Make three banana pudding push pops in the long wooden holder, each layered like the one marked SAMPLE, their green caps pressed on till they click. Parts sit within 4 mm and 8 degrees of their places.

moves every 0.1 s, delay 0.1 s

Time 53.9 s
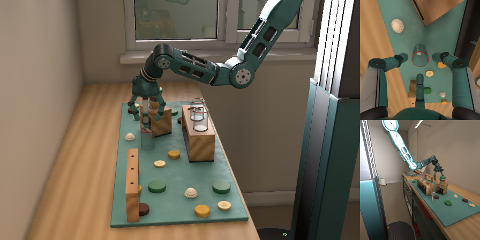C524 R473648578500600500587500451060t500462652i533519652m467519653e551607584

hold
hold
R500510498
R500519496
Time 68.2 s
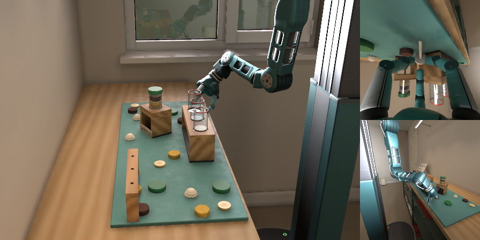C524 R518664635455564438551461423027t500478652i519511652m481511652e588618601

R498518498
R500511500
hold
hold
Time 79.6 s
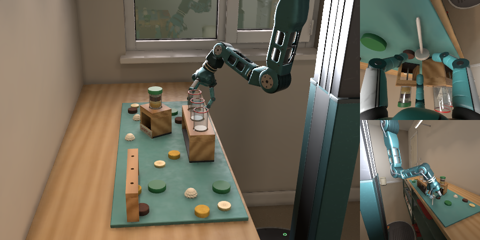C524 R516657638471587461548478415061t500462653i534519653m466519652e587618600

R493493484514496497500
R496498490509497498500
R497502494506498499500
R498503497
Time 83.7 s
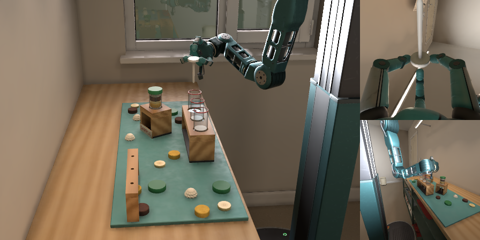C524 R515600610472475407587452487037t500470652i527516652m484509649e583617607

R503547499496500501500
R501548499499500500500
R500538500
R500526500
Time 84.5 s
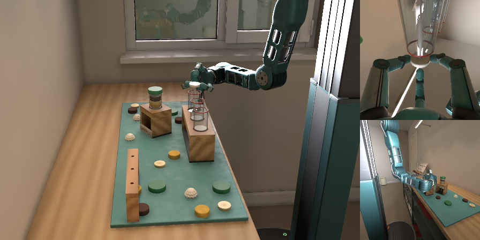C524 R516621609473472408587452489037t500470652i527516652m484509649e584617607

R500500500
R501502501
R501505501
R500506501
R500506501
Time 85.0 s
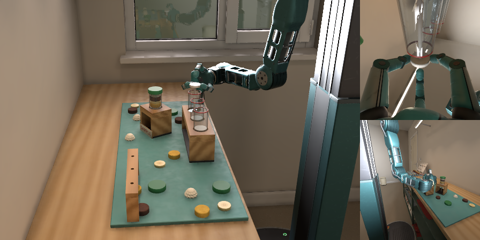C524 R516623609473472408587452489037t500470652i527516652m484509649e583617607

R500505500
R500505500
R500506500
R500506500
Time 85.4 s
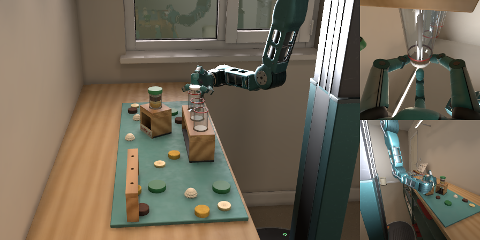C524 R516625609473472408587452489037t500470652i527516652m484509649e583617608

R500505500
hold
R500501500
hold
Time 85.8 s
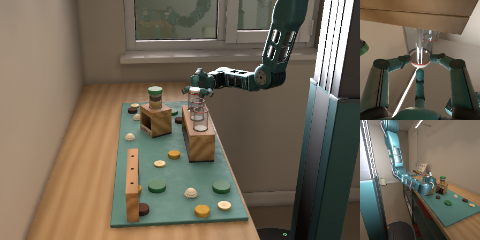C524 R516627609473472408587452489037t500470652i527516652m484509649e583617608

hold
Rt500505499i494496498
Rt500501500i499499500
Rt500499500i501500500m499500500
Rt500499500i501501500m498501500
Rt500498499i502501499m497502500
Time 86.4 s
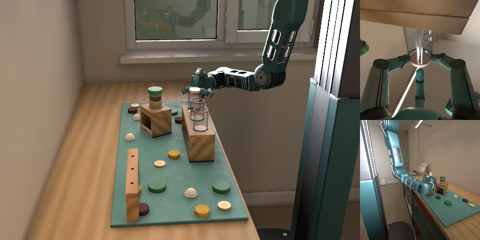C524 R516627609473472408587452489039t500468653i529517653m484509649e583617608

Rt500498500i502501500
Rt500495500i505503500m491505502
Ri503502500m488507503
Rt500498500i501501500m489506503
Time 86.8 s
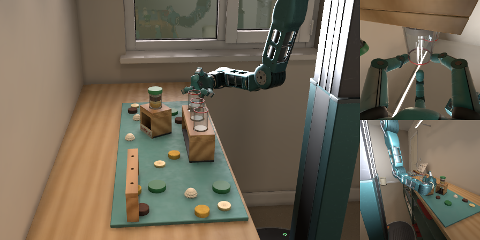C524 R516627609473472408587452489049t500464652i532518652m478513650e583617608

Rm493504502
Rm496502501
hold
Rm498501500
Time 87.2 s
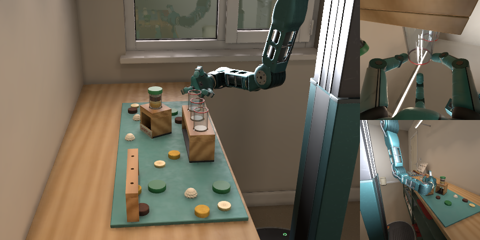C524 R516627609473472408587452489057t500463652i532519652m468518652e583617608

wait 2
R498486502
R497475504
R497480503
R499492501
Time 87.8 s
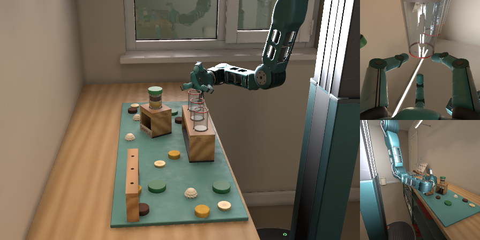C524 R515620610473472408587452488058t500463652i532519652m468519652e583617608

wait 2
Rt500499500
Rt500493502i506503502m494503502
Rt500479504i519511504m481511504
Rt500463502i532518502m468518502
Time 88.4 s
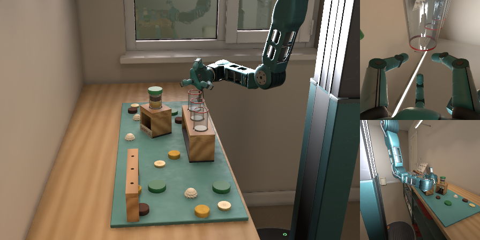C524 R515619611473472408587452489065t500459654i535520654m465520654e583617608

Rt500465499i533519498m467519498
Rt500475496i523513496m477513496
Rt500488497
hold
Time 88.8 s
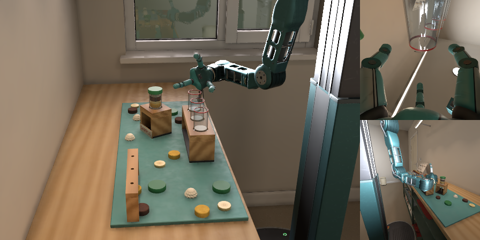C524 R515619611473472408587452489146t500419653i570541653m430541653e583617608

hold
hold
R499487501t500506500i498499500m502499500
R498475501t500513500i493496500m507496500
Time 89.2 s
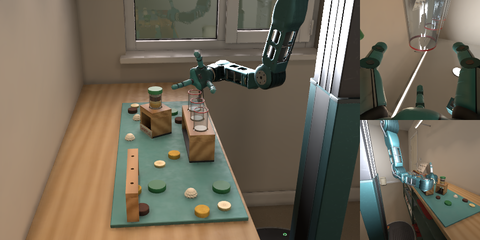C524 R515619611473472408587452489148t500416653i572542653m428542653e583617608

R495471497502499499500i490494500m510494500
R491475491504498499500t500509500i490494500m510494500
R483484477509494498500t500505500i491495500m509495500
R476496463514491497500t500504500i490494500m510495500
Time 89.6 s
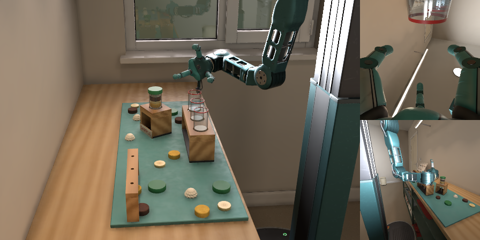C524 R512608608474476406587452488124t500430653i561535653m439535653e581616608

R472507453518490497500t500504500i490494500m510494500
R473515449519489498500t500506500i490495500m510494500
R477519447520488500500t500507500i490494500m510494500
R480522446521488502500t500508500i490494500m510494500
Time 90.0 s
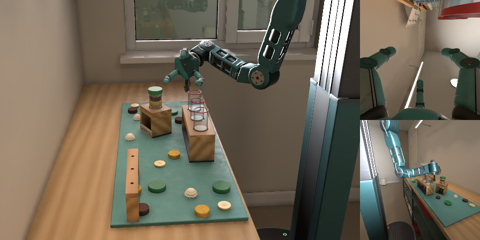C524 R501612589490502401587451490101t500437653i549528653m451528653e574615606

R484523445522488505500t500508500i490494499m510494499
R487524444522487506500t500509500i490494494m510494494
R490524443523487508500t500509500i490494489m510494489
R493524442523486510500t500509499i490494486m510494486
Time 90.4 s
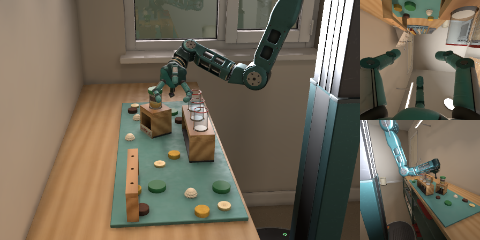C524 R495623566507531405591459493074t500447653i536521649m464521649e568614600

R496523442522485512500t500511494i496498494m504498494
R499522441522484513500t500512489i498499495m502499495
R503520441521483515500t500511487
R505517442520483517500t500509495i496498497m504498497
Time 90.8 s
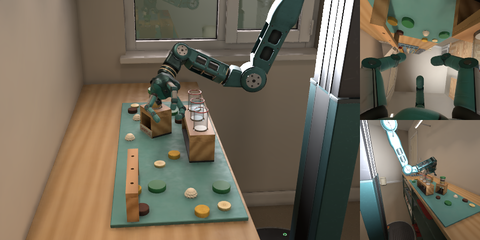C524 R494633542519562424597476504053t500462645i529517639m471517639e562613590

R508514443519483518500t500510500i487493493m513492493
R511512443518483519500t500498502i501500500m500500499
R515510443517482519500t500498495i504502501m496502501
R517508444515482519500t500497496
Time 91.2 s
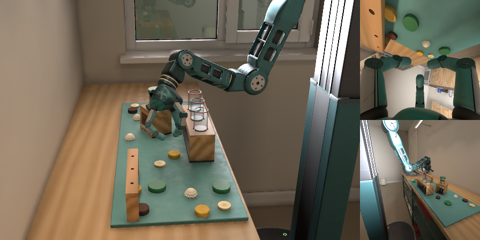C524 R497639519517584449597497526040t500468642i524514635m477513635e562611577

R520507444515482519500t500500497
R523507444514481520500t500500499
R526510446514481518500
R527515450514482516500
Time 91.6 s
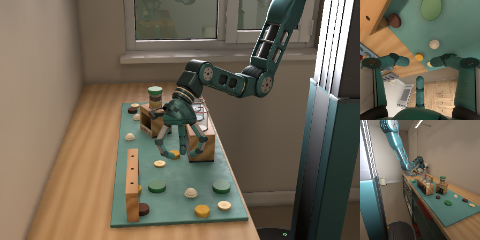C524 R505643496503596472584513552049t500467638i528516637m472516637e564608564

R524522460513485511500
R519528473513489505500
R512534488512494499500
R506535498510497496500
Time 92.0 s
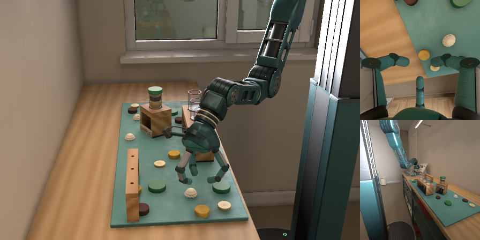C524 R514653481494599491571510570049t500467637i528516637m472516637e566603552

R503530503506499495500
R502521504503500497500
R501512503
R500504501501500500500
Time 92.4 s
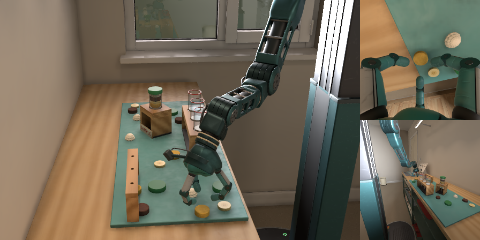C524 R515664483500600500570500572049t500467637i528516637m472516637e564601550

hold
R500499500
R501502500
R502511500499500499500
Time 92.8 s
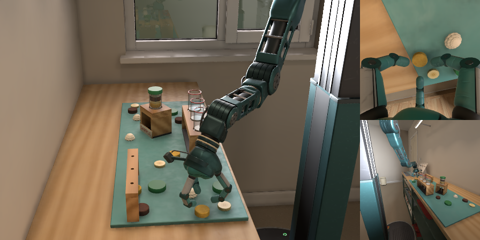C524 R515664482500600501570500572049t500467637i528516637m472516637e564601550

R504521499t500503499i497499500m503498500
R502524499t500508499i493496500m507496500
R501520499t500506500i495497500m505497500
R500512500t500503499i495497498m504497498
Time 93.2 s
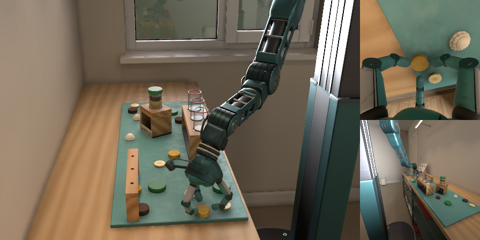C524 R516672482501600500570499572039t500472637i524514637m476514637e563599548

Rt500504498i494497497m506497497
hold
hold
Rt500502499i497498499m503498499
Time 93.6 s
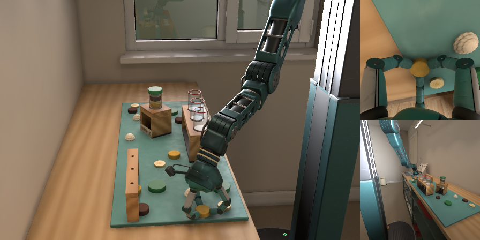C524 R516674482501600500570500572034t500474636i522513636m478513636e563599548

Ri498499499m502499499
hold
hold
R496494504500502500500
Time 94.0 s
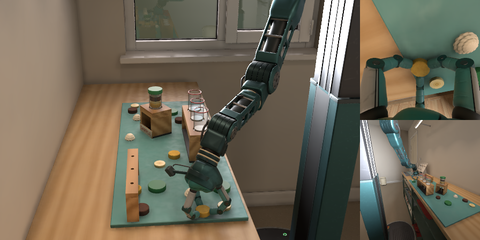C524 R516674482501600500570500572034t500475636i522513636m478513636e563599548

R490487509500503501500
R478482522500507501500
R467481535501512501500
R460479547502515501500
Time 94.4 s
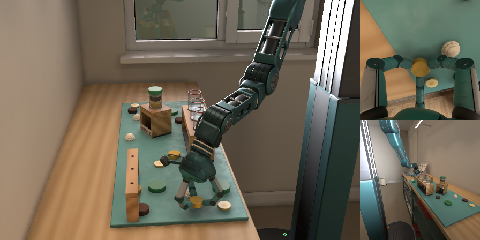C524 R508668491499600500577501564034t500475636i522513636m478513636e562602554

R460478553502516501500i497498499m503498499
R464478557502517501500
R469478559502517501500t500502499i496497498m504498498
R474478562502518501500
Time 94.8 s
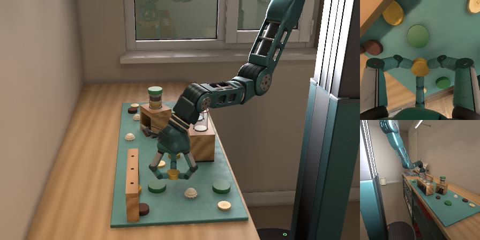C524 R493659514498600502590501544033t500475636i522512636m479512636e560606564

R478478564502518501500
R484478566502518501500i497498498
R489478566501519500500
R495478567501519500500
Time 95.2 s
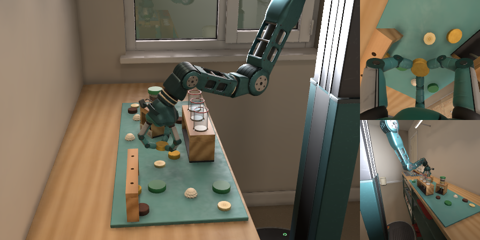C524 R487649541498600504598501519033t500475636i521512635m479512635e560610574

R500478567501520500500
R507479567501520500500m503498499
R513478566501520499500i497498499
R519478565500521499500
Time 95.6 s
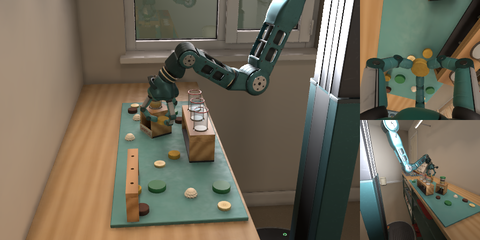C524 R489640569499600504600502490033t500475636i521512635m479512636e563613584

R525479563500522500500
R532480560499522500500
R536480556499522499500m503498498
R538482549499521499500i497498498
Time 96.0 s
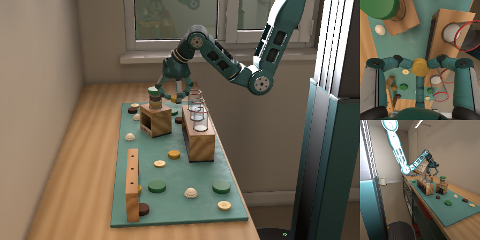C524 R502631594499600502592501460033t500475636i521512636m479512636e570615591

R537486540499519499500i497498498
R530493528499514499500m502498499
R520498517499510499500i498498499m502498499
R510501508i498498499m502498499
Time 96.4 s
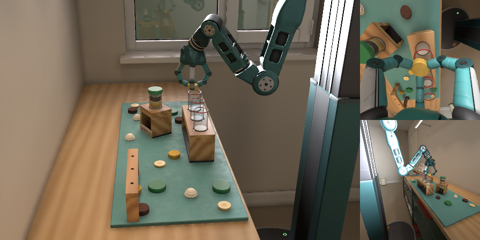C524 R515628606500600499581500441032t500475636i521512635m479512635e576617594

Ri499499500m501499500
R500500500501500500500t500501499i499499499m501499499
Ri499498499m501498499
Ri499498499m501498499
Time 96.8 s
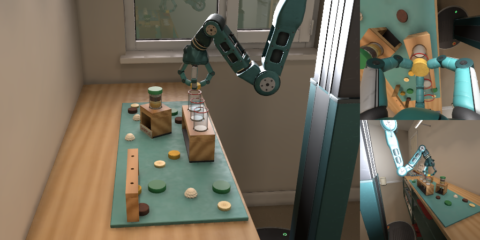C524 R516628607500600500580500440033t500475635i521512636m479512636e576617594

R500501500i499498499m501498499
R499505499t500501500i499498499m501498499
R498510499i499498499m501498499
R498511499500499500500i499498499m501498499
